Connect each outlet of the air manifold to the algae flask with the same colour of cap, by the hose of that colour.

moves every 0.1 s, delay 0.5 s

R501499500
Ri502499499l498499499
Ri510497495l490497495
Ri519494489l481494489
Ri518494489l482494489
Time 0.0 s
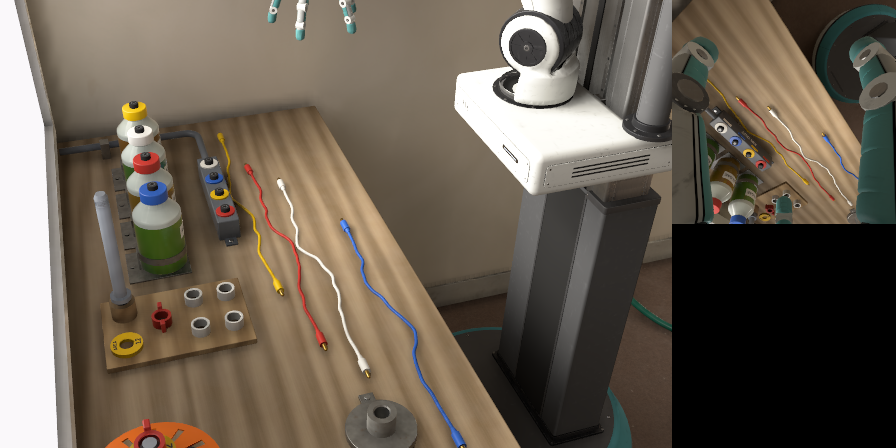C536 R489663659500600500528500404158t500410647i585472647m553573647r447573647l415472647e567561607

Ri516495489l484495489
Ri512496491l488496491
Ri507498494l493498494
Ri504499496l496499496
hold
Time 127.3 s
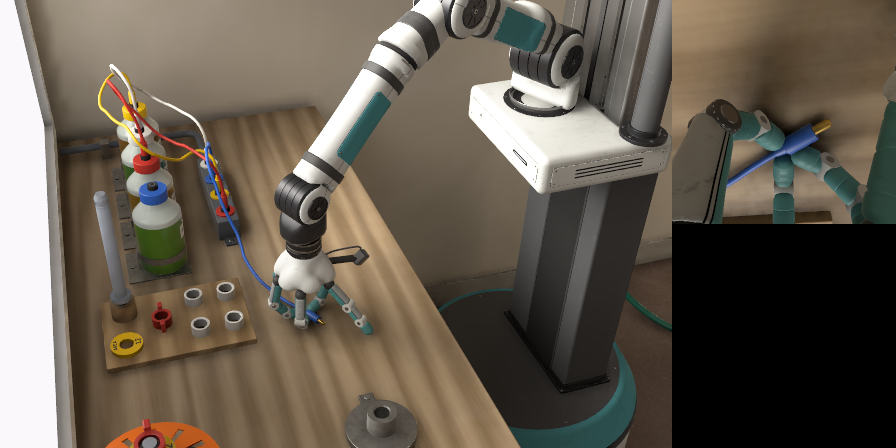C536 R485748526500600500431500427010t500487633i613463629m508512634r493510633l390464632e546626582

Rt500513490i494502505m492489491r507491491l505501504
Ri494502505l506502505
Ri494502505l507502506
Ri494502505
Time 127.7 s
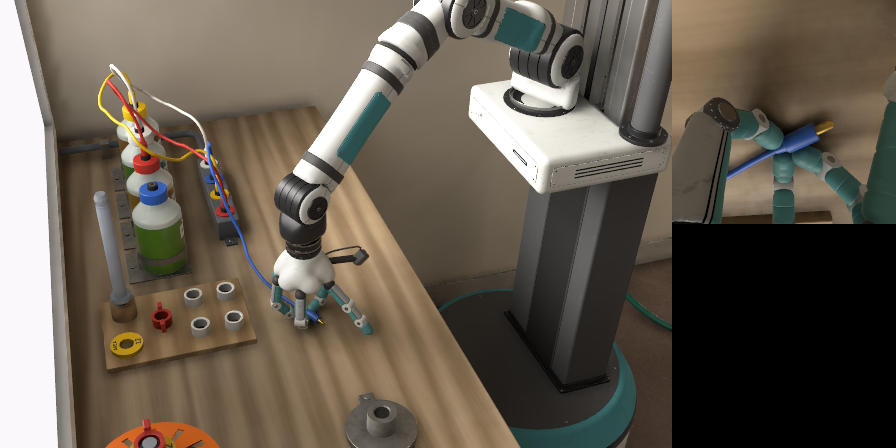C536 R484748526500600500431500427010t500485633i613463629m509512633r495507633l390464632e546626582

Ri494502504l507502505
R501498501i494502504
R500488501i494502504
R499476502i494502504l503501502
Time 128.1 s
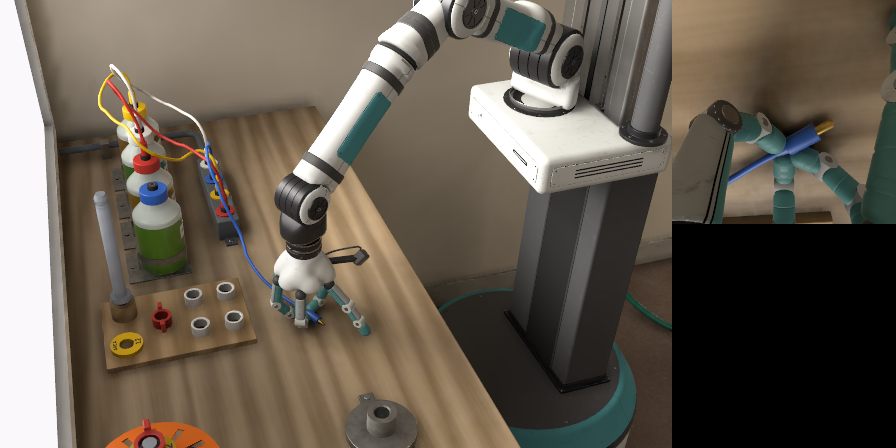C536 R485748526500600500431500427006t500488631i607465634m507510632r495507631l392465634e546626582

R497465503498499503500i493502504
R495460505497498506500i493502504
R492457507498494509500i493502504
R488456509500491512500
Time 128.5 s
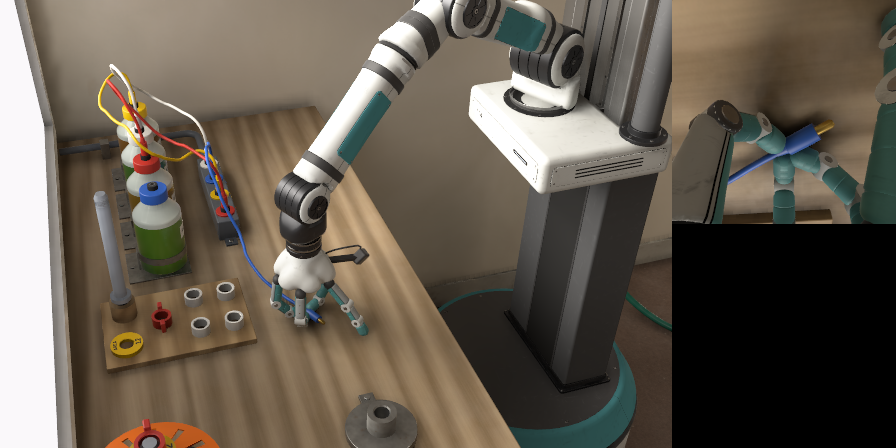C536 R485747526500600500431500427006t500488631i603466637m507510632r495507631l397466638e546626582

R484456510501491513500i495502502
R480456512501491513500
R476458515502491513500
R474460516503491513500
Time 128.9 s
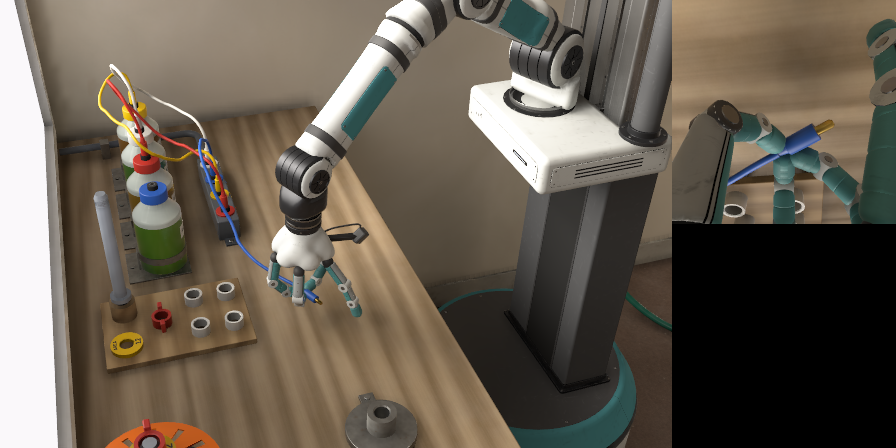C536 R483734527496600498433495426006t500488631i595469642m507510632r495507631l404469643e550617586

R472463517503492513500
R470465518503493513500
R468467519504494512500
R466470520505495512500
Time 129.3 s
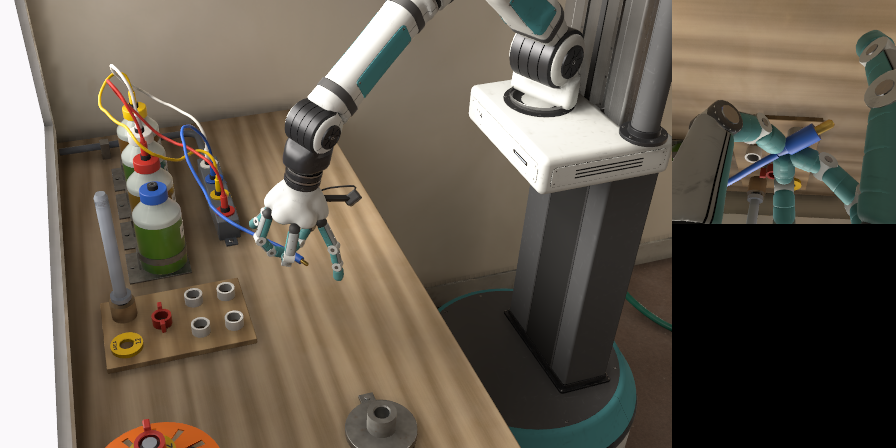C536 R475715531477597496446484418006t500488631i589471645m507510632r495507631l404469643e557606593

R464473520505495512500
R463475521506495512500
R461478521507495511500
R460482522507495511500
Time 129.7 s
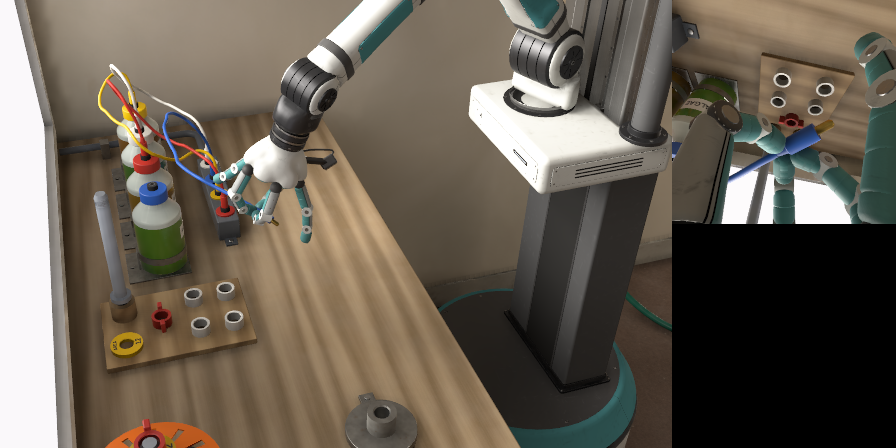C536 R462699538459591496460479411006t500488631i589471645m507510632r495507631l404469643e561601599

R459486523507496510500
R458490523508496510500
R457497523509496509500
R458504522509496508500
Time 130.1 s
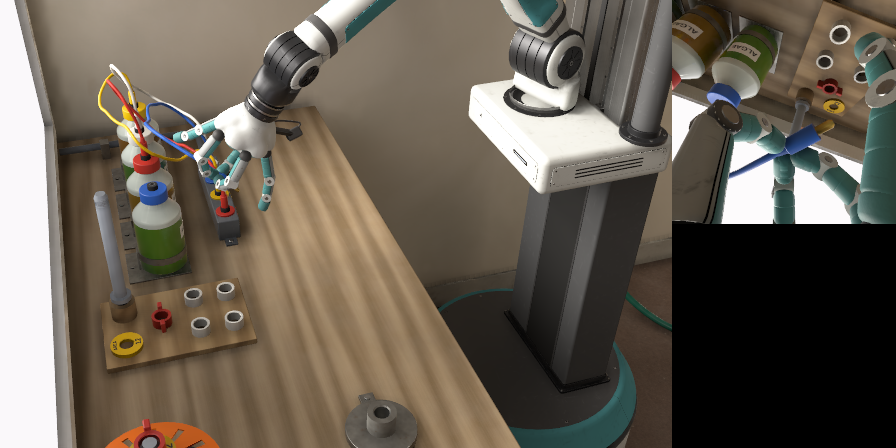C536 R445687546444583499472480406006t500488631i589471645m507510632r495507631l404469643e559600602

R461515520508497505500
R466524516507499502500
R477526510504500501500
R488522506
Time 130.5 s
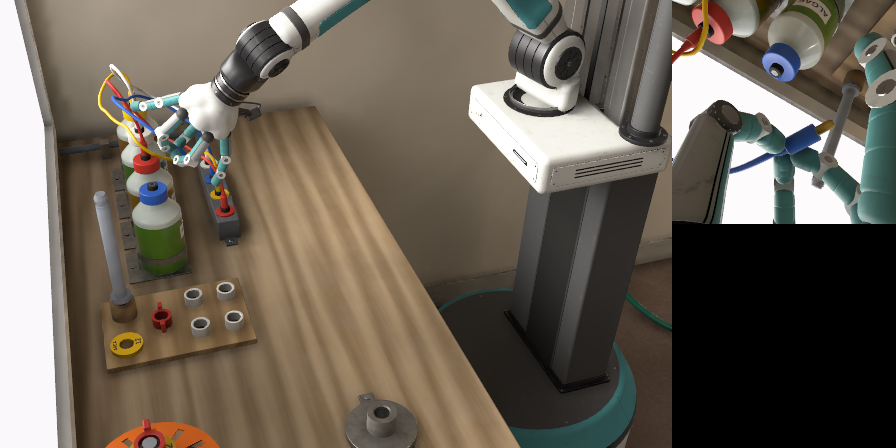C536 R426680556432574504481488403006t500488631i589471645m507510632r495507631l404469643e553604603

R496511503
hold
hold
hold
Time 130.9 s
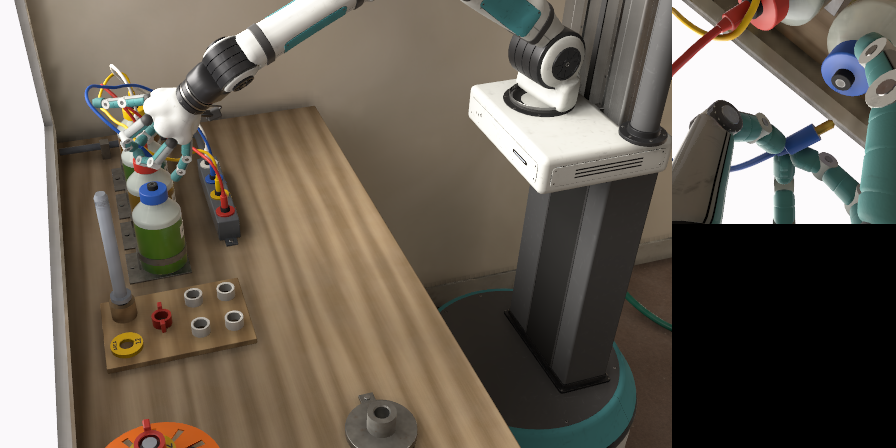C536 R409687564427568510486499401006t500488631i589471645m507510632r495507631l404469643e542615602

hold
R503503501
R504506500
R504506500t500510493m494491493r505492493
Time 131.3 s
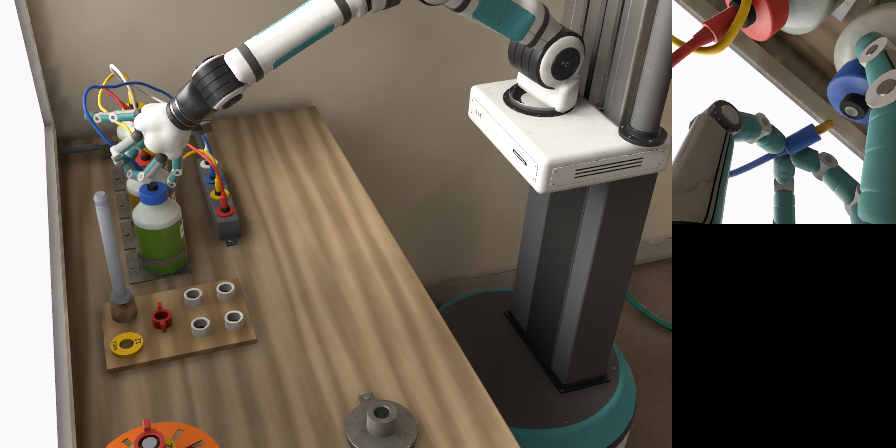C536 R405693565427567511485500401006t500488631i589471645m507510632r495507631l404469643e538619601

R504505501
R504505501r505493493
R503504501
R503504500
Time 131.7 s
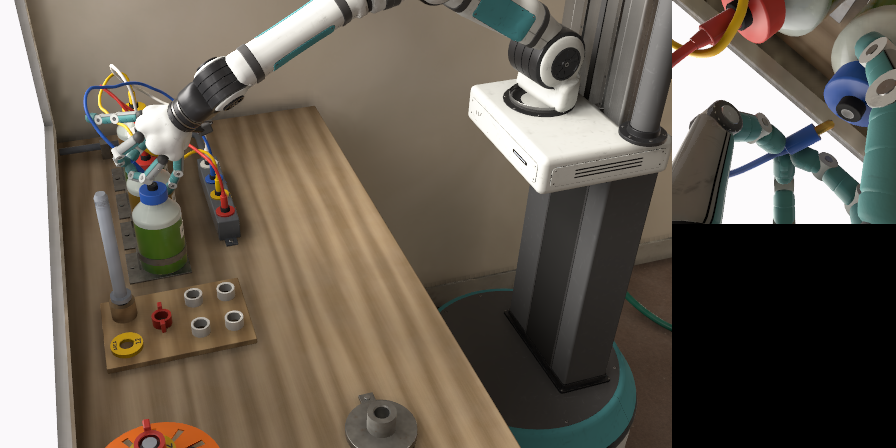C536 R406694565427567511486500401006t500488631i589471645m507510632r495507631l404469643e539619601

R504503500
R504502500
R505502500
R507501499
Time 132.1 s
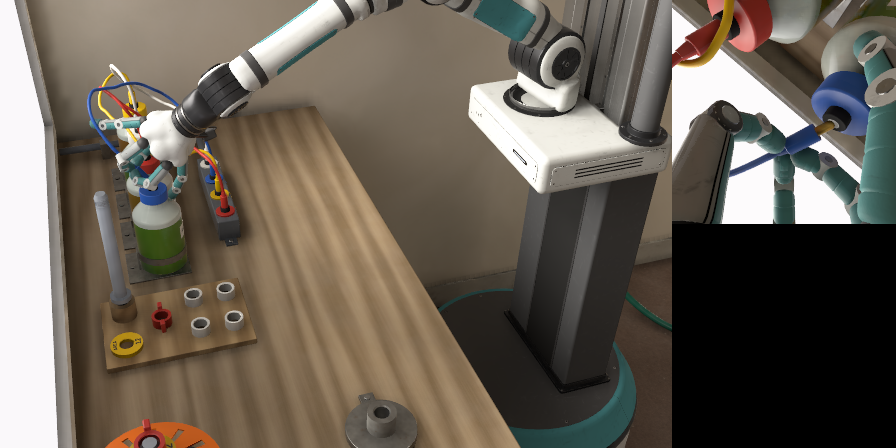C536 R407696565427567511486500401006t500489631i588470645m507510632r495507631l404469643e539619601

R508500499
R509500499
R509500499
R509500499500500500500
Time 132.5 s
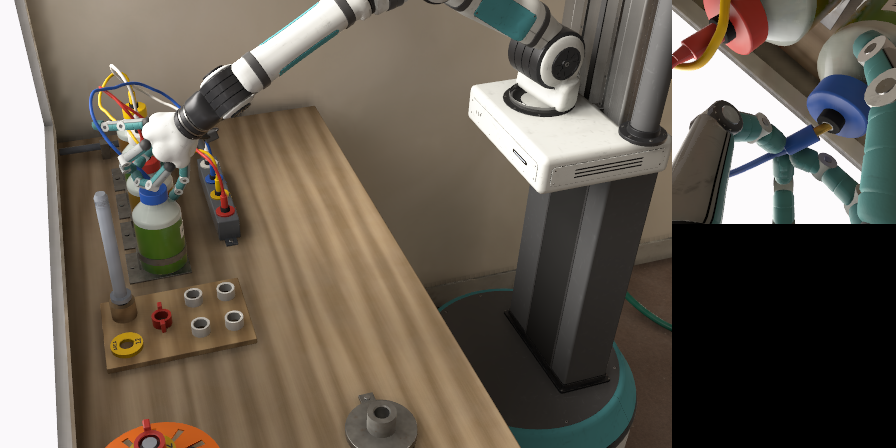C536 R408697565427567511486500401006t500488632i588470645m506511632r494507632l404469643e539618601

R508501499
R508503499
R507504499
hold
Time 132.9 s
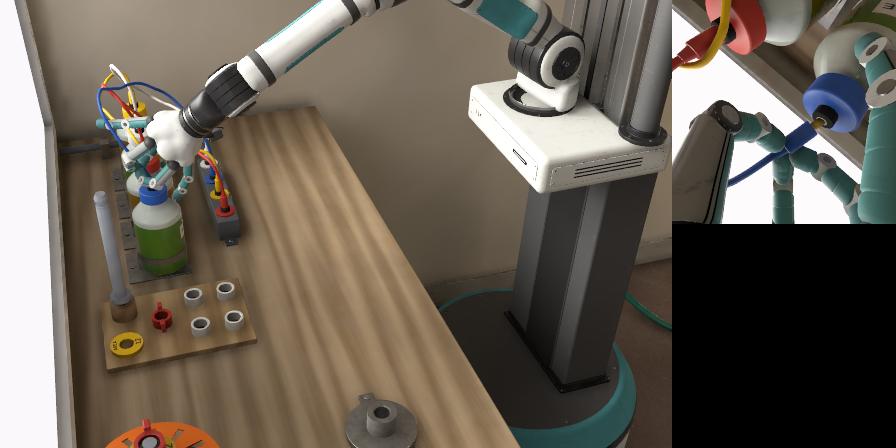C536 R410696564427567511486500401006t500488632i589471645m506510632r494507631l404469643e541616601

hold
hold
R503503500502500502500t500513489i501500500m494490491r506492494
R503504499504500505500t500517485m492486488r508489491
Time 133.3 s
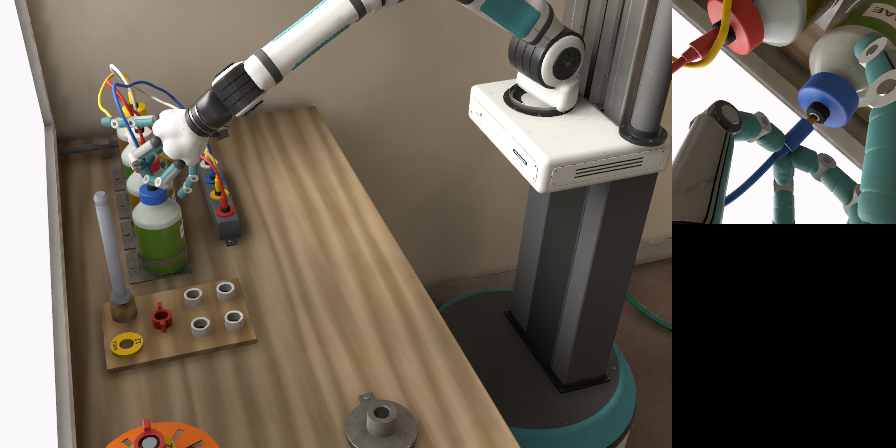C536 R413695564426567511486500401006t500487633i589471645m506511632r495506629l404469643e543614601

R503509499t500517484m492486487r509489490
R502515500t500518484
R502519500r509489490
R502522500
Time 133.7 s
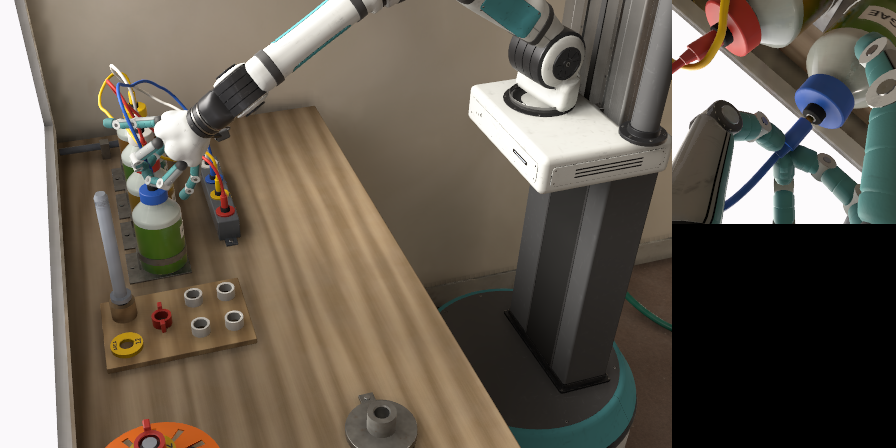C536 R413695564425565512486502401006t500488633i589471645m506511632r495506629l404469643e543614601

R502522500
R502525500
hold
hold
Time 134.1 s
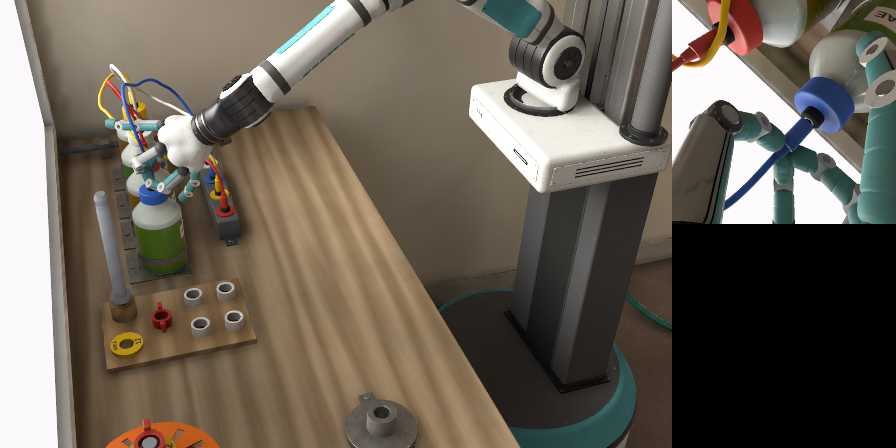C536 R413697563423562513486503401005t500488632i590471644m505510632r495506629l404469643e543615600

hold
R501511501t500516487i499500501m493487489r508490491
R501499501t500515488m494488490r508490492
R501497501t500514489r508491493
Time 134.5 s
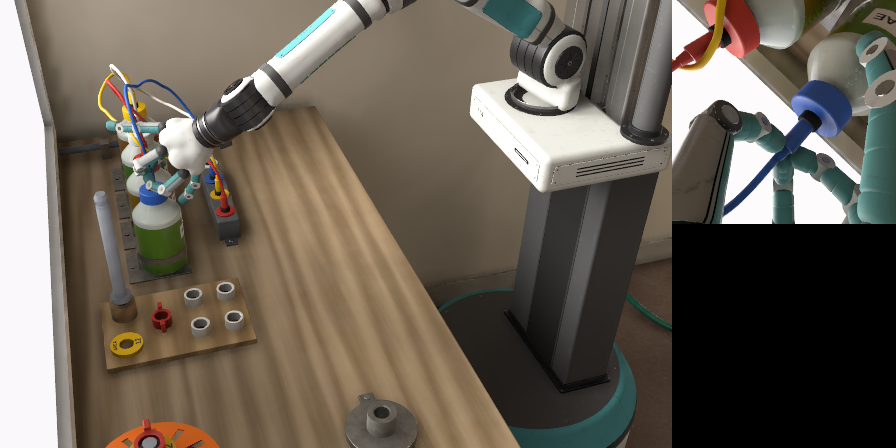C536 R413697564422561513486503401005t500488631i590471644m505510631r495506629l404469643e542616599

Rm494489490r507491493
R501498501
Rt500513489r506492493
Rt500501497i506498496m498495500r497503505l495499497
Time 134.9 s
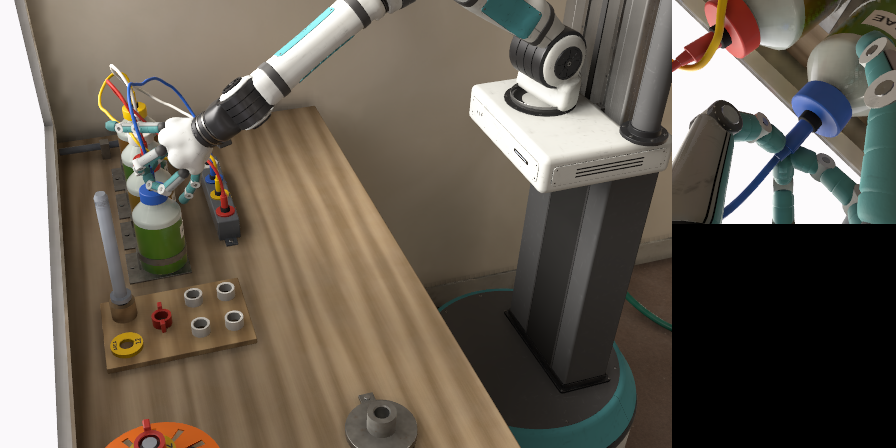C536 R413697564423563514486504401005t500488632i589471645m505510632r495505629l404469643e543615600

Rt500493498m507507506r497504500
Rt500493498l504501502
Rt500492501m507508506r497505501l512504507
Rt500489504m506509505r495508506
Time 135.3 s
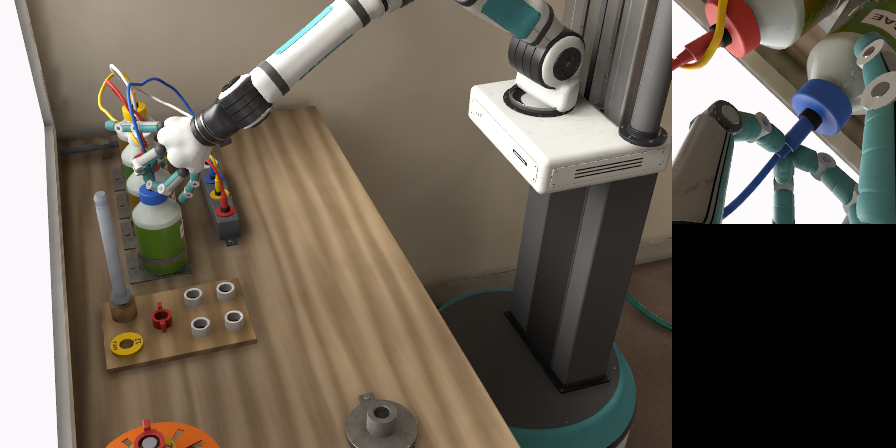C536 R413697563423563513486504401004t500488632i589471645m506510632r496505630l404469643e543615600

Rt500487506m506509505r495508506l512504506
Rt500490505m506509505r495508506
Rm507509504r494509505
Rt500498502m507510504r494509505l505502502
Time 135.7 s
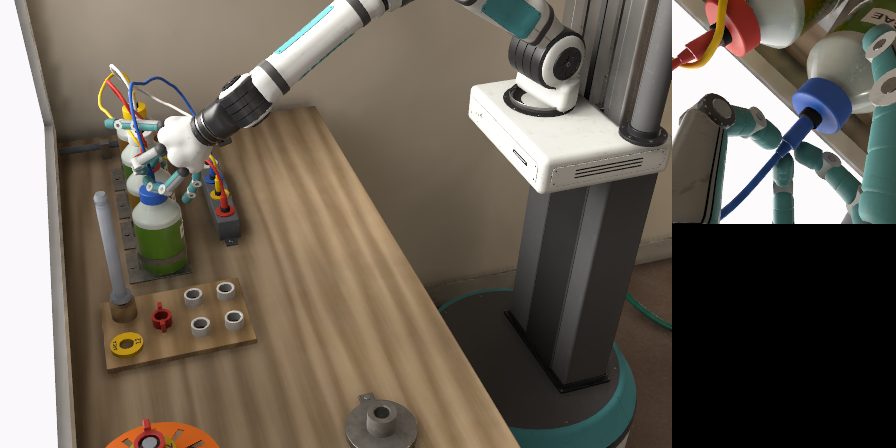C536 R413697563423563513486503401016t500482630i594469642m511515637r493508630l404469643e543615600

Rm506509503r494509505l505502502
Rr493509504
Rt500499501r494508503
Rt500495505m501501500r495506503
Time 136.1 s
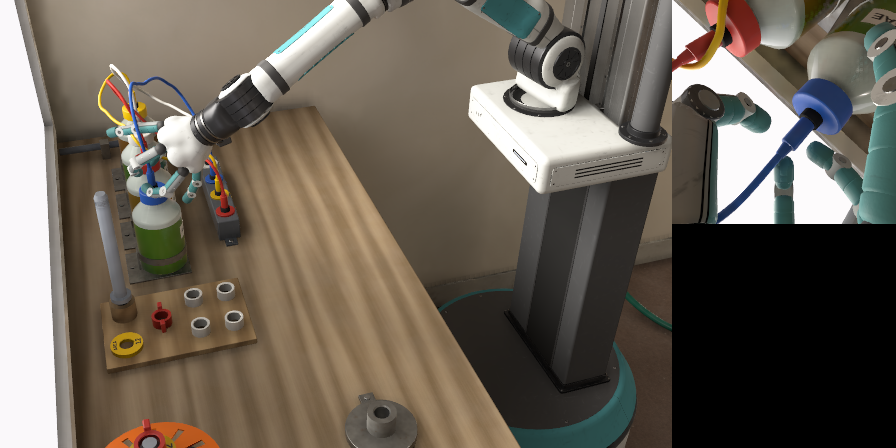C536 R413697563423563513486503401040t500469637i595469641m518525643r487517637l417473650e543615600

Rt500491508r496506504l504501501
R505495501t500491507r497504503
R512489500
R522478498500500498500l504501500
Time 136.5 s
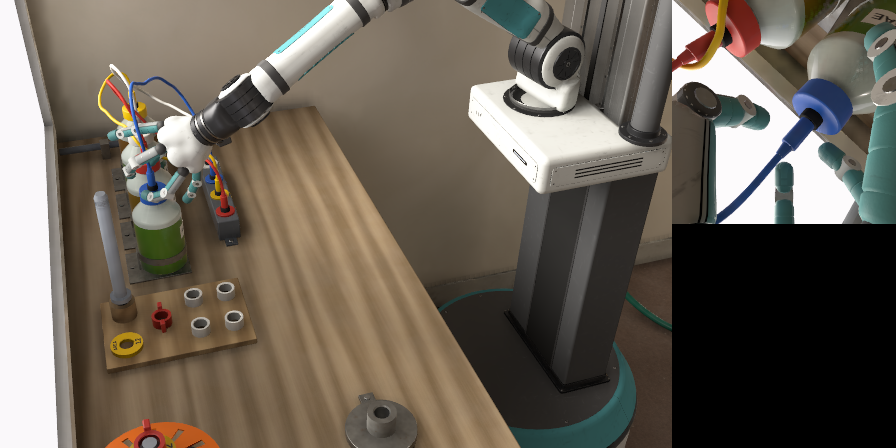C536 R413697563423563513486503401058t500467638i595469641m525534647r479529643l422475651e543615600

R530470496499500494500
R532464496498500491500l504501500
R530462498498500489500l506502500
R527461499499500488500l507502500
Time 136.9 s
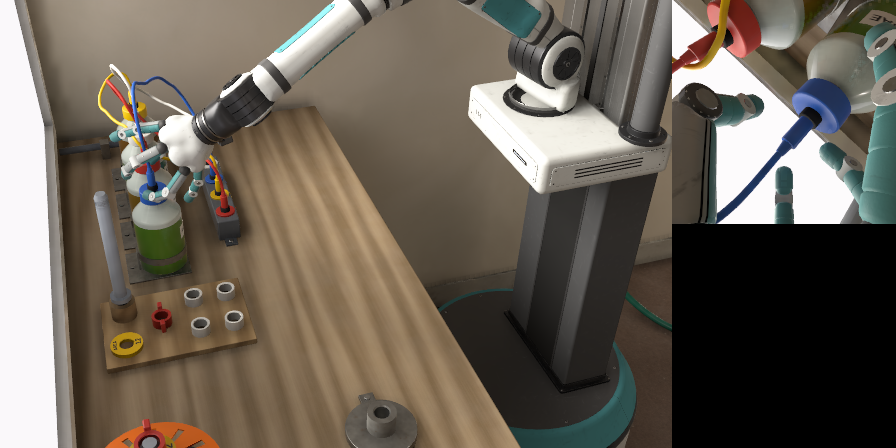C536 R415696563423563513486503401069t500458646i595469641m525535647r475534647l425476652e544614600

R526459500499500488500l507503500
R526459501498500487500l507503500
R527459504498500487500l507503499
R529462507498500488500l506502499
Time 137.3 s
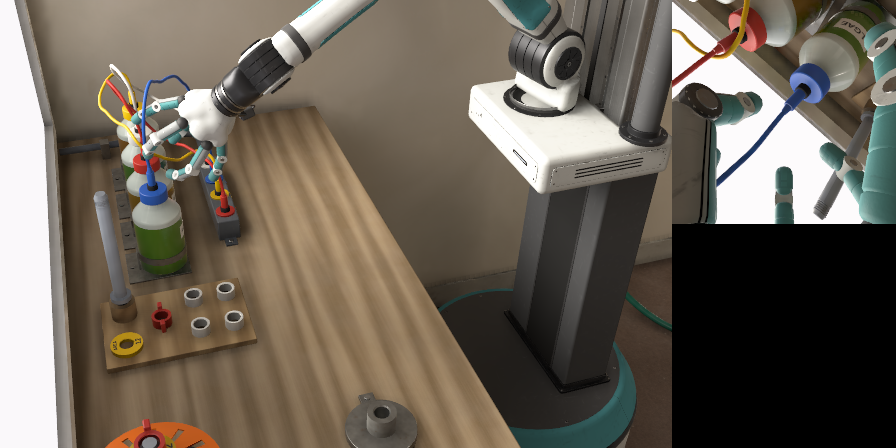C536 R427682561430570512486503401070t500457647i595469641m525535647r475534647l430477653e553605603

R533465509498500489500l506502499
R537471511499501491500l506502498
R539477512499501493500l506502498
R536484511499500496500l506502498
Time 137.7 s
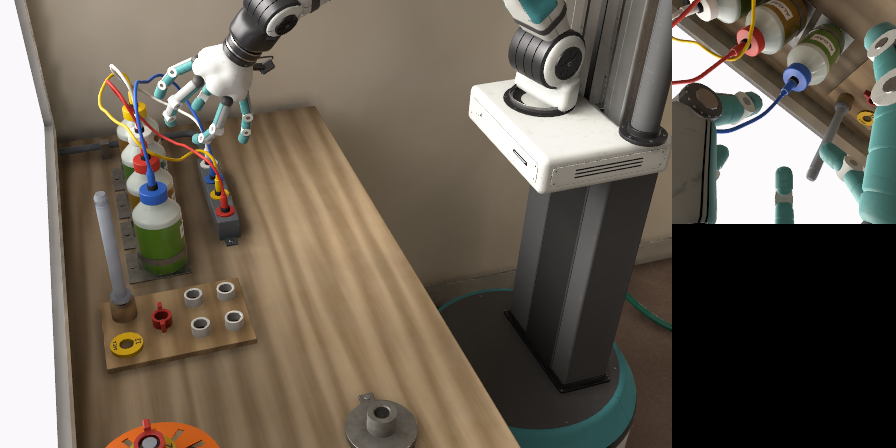C536 R439665561443582510487503401070t500457647i595469641m525535647r475534647l439480653e560598607

R529490510500500498500l506502498
R517495507l506502497
Rl506502497
hold
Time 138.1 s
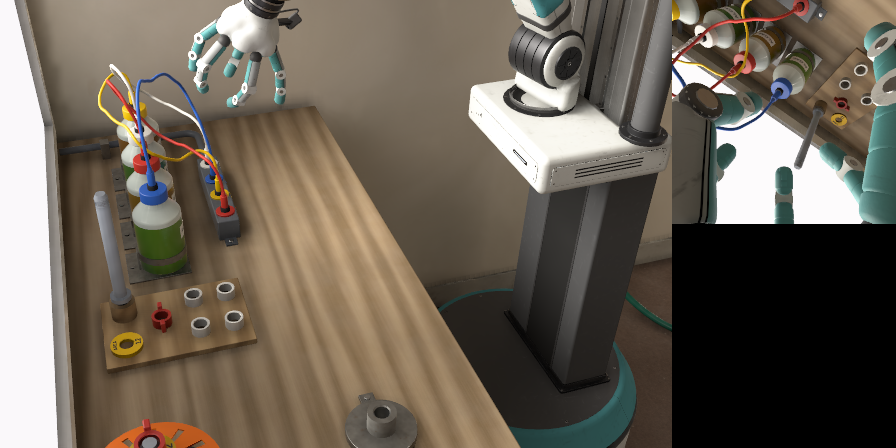C536 R457651565457590508487503401070t500457647i595469641m525535647r475534647l448483650e571591613

hold
hold
hold
hold
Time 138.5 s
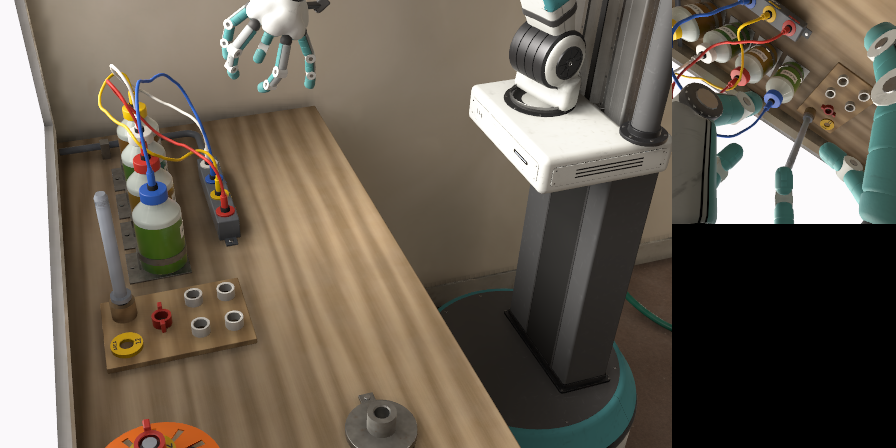C536 R465648568458590508487503401070t500457647i595469641m525535647r475534647l455485648e577588617

R501499502
hold
hold
hold
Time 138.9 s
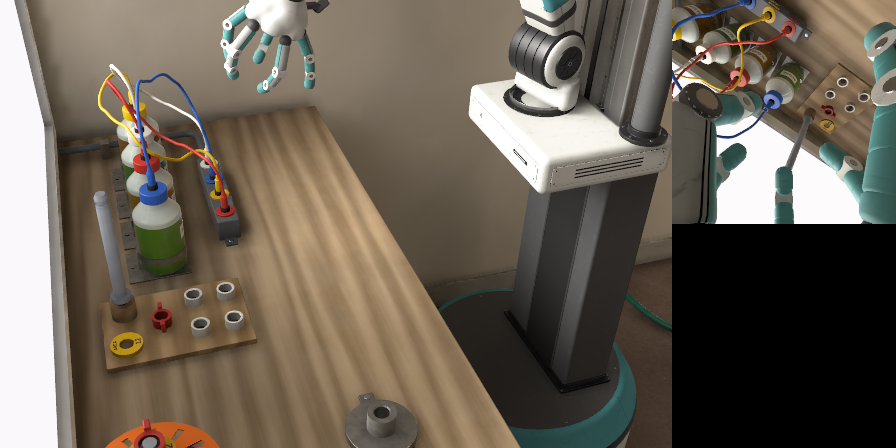C536 R464649568458590509487503401070t500457647i595469641m525535647r475534647l458486646e577588617

hold
hold
hold
hold
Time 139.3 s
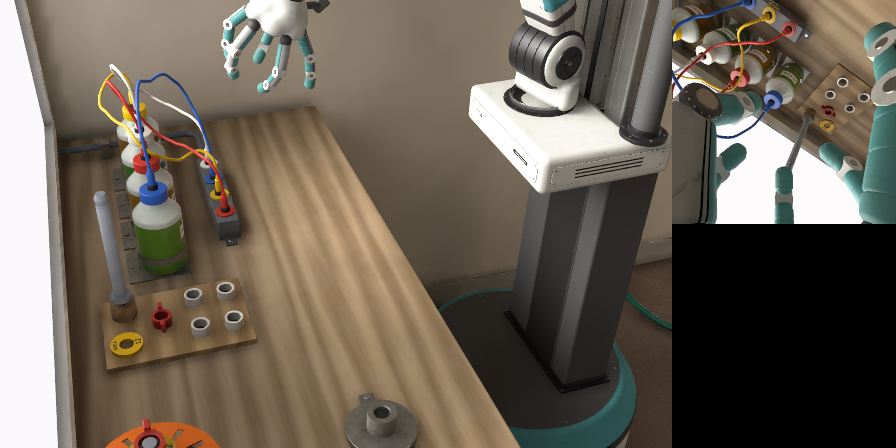C536 R465649568458590509487503401070t500457647i595469641m525535647r475534647l458486646e577588617

hold
hold
hold
hold
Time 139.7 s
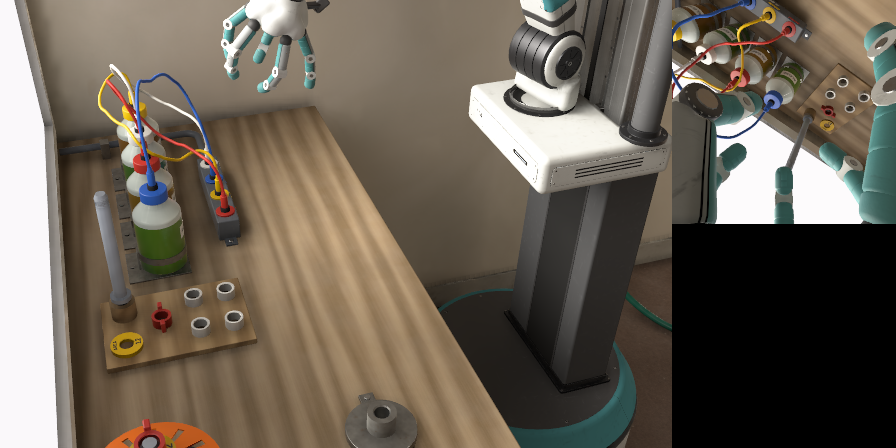C536 R465649568458590509487503401070t500457647i595469641m525535647r475534647l458486646e577588617

done
